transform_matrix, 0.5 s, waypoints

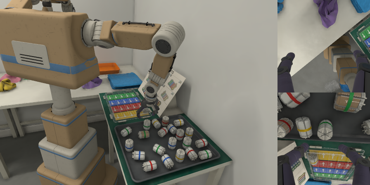R 136 -465 88, 29 15 -95, -62 79 -6, 66, tips 0 -42 146, 0 41 147. L 412 229 374, 0 0 -100, 0 -100 0, 126, tips 0 75 146, 0 -74 147. Base. Camera -632 -662 634, 85 28 -45, 34 -94 5
right matrix: -0.734 -0.616 0.287 0.136 -0.599 0.786 0.154 -0.465 -0.320 -0.058 -0.946 0.088; gripper: 0.066; thumb: 0.000 -0.042 0.146; index: 0.000 0.041 0.147
left matrix: 1.000 0.000 -0.002 0.412 0.000 -1.000 0.000 0.229 -0.002 0.000 -1.000 0.374; gripper: 0.126; thumb: 0.000 0.075 0.146; index: 0.000 -0.074 0.147
base: 0.000 0.000 0.000

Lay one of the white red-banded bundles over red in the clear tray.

right matrix: -0.779 -0.604 0.168 -0.033 -0.616 0.788 -0.024 -0.526 -0.118 -0.122 -0.985 0.088
left matrix: 1.000 0.000 -0.001 0.413 0.000 -1.000 -0.001 0.229 -0.001 0.001 -1.000 0.373
